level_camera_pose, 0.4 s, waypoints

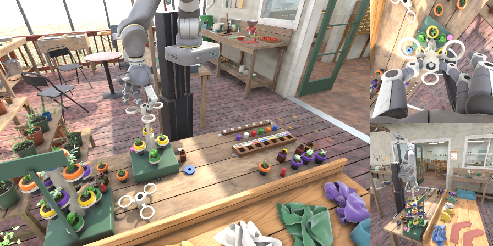R -181 385 723, 1 100 0, -76 1 65, 32, tips 0 -30 175, 30 95 176, 0 26 177, -30 95 176. Base. Camera 1520, -1 55 83, 100 2 0
R455596431501600500424501565032t500500500i500500500m500500500r500500500 B500500500

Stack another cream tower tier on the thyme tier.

R455615431501600499424501565018t500513496i500501500m500480494
